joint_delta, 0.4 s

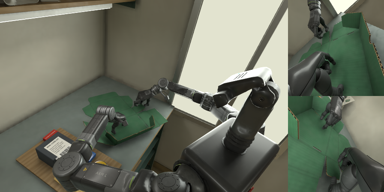R joints 70 35 -69 60 110 -56 -71, 616 -171 874, 19 14 -97, 22 96 18, 29, tips 16 17 107, 16 77 107, 6 44 74, -10 40 66, -22 39 60. L joints 69 32 -74 87 80 -54 -18, 523 52 864, 2 -1 -100, -41 91 -2, 41, tips 13 -10 120, 15 -87 122, 6 -44 75, -10 -40 66, -21 -39 60. Torso joints 289. Base. Camera -60 447 1621, 59 -56 -58, -60 -79 14

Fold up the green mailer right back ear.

R524479512528503502551496t502504497i500500500m500500500r500500500l501499500 L490496494489502503488499t500500500i501499501m500500501r500499500l500500500 B500500500
